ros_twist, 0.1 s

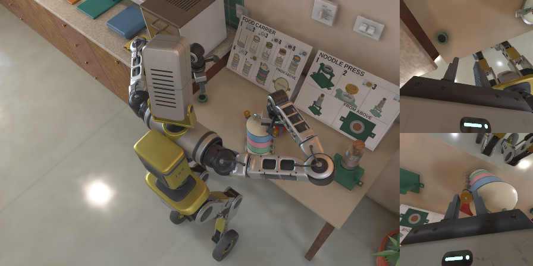R 325 -237 222, 0 0 -100, -51 86 0, 30. L 330 160 236, 0 0 -100, -63 -78 0, 36. Base. Camera -308 -586 1341, 33 44 -83, 65 -75 -14

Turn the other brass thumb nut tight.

right_twist: {linear: {x: 0.001, y: -0.003, z: -0.004}, angular: {x: 0.00, y: 0.00, z: 0.75}}
right_gripper: {position: 0.030}
left_twist: {linear: {x: 0.000, y: 0.000, z: 0.000}, angular: {x: 0.00, y: 0.00, z: 0.00}}
left_gripper: {position: 0.036}
cmd_vel: {linear: {x: 0.000, y: 0.000}, angular: {z: 0.00}}
